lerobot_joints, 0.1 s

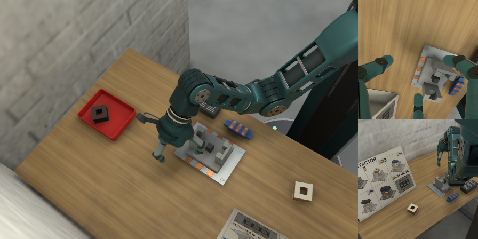R joints 20 30 104 17 -96 161, 542 -131 145, 0 0 -100, -99 -12 0, 99, tips 0 -58 152, 50 29 152, -50 29 152. Torso joints 745. Base. Camera 716 202 1047, -22 -39 -89, -82 58 -5
{"j1.pos": 19.8, "j2.pos": 30.0, "j3.pos": 103.6, "j4.pos": 17.1, "j5.pos": -96.2, "j6.pos": 160.7, "grip.pos": 67, "thumb_x.pos": 0.0, "thumb_y.pos": -58.2, "thumb_z.pos": 152.4, "index_x.pos": 49.7, "index_y.pos": 28.7, "index_z.pos": 152.2, "middle_x.pos": -49.7, "middle_y.pos": 28.7, "middle_z.pos": 152.3, "t1.pos": 744.9, "forward.pos": 0.0, "left.pos": 0.0, "turn_left.pos": 0.0}

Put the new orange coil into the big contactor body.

{"j1.pos": 19.9, "j2.pos": 29.8, "j3.pos": 103.9, "j4.pos": 17.4, "j5.pos": -96.5, "j6.pos": 160.5, "grip.pos": 67, "thumb_x.pos": 0.0, "thumb_y.pos": -57.9, "thumb_z.pos": 152.4, "index_x.pos": 50.2, "index_y.pos": 28.6, "index_z.pos": 152.2, "middle_x.pos": -50.1, "middle_y.pos": 28.8, "middle_z.pos": 152.3, "t1.pos": 744.9, "forward.pos": -56.9, "left.pos": -2.6, "turn_left.pos": 5.6}
